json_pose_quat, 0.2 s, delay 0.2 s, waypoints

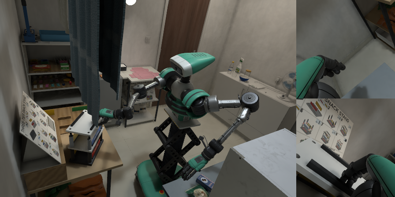R 647 54 264, 46 -28 -85, 74 -41 53, 19, tips 15 30 124, 23 63 125, 6 64 125, -10 43 56, -22 42 50. L 172 482 150, -5 0 -100, -100 -1 5, 96, tips 15 12 123, 21 -106 124, 4 -106 125, -13 -107 122, -28 -104 102. Base. Camera 784 1066 1014, -37 -80 -47, -93 35 13
{"right": {"position": [0.647, 0.054, 0.264], "rotation": [0.245, 0.830, 0.483, 0.132], "gripper": 0.019, "thumb": [0.015, 0.030, 0.124], "index": [0.023, 0.063, 0.125], "middle": [0.006, 0.064, 0.125], "ring": [-0.010, 0.043, 0.056], "little": [-0.022, 0.042, 0.050]}, "left": {"position": [0.172, 0.482, 0.150], "rotation": [0.018, 0.711, -0.702, -0.016], "gripper": 0.096, "thumb": [0.015, 0.012, 0.123], "index": [0.021, -0.106, 0.124], "middle": [0.004, -0.106, 0.125], "ring": [-0.013, -0.107, 0.122], "little": [-0.028, -0.104, 0.102]}, "base": [0.000, 0.000, 0.000]}

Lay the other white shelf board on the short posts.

{"right": {"position": [0.648, 0.054, 0.256], "rotation": [0.244, 0.826, 0.489, 0.136], "gripper": 0.004, "thumb": [0.017, 0.057, 0.113], "index": [0.021, 0.050, 0.120], "middle": [0.005, 0.049, 0.117], "ring": [-0.011, 0.043, 0.056], "little": [-0.022, 0.042, 0.051]}, "left": {"position": [0.171, 0.482, 0.151]}}
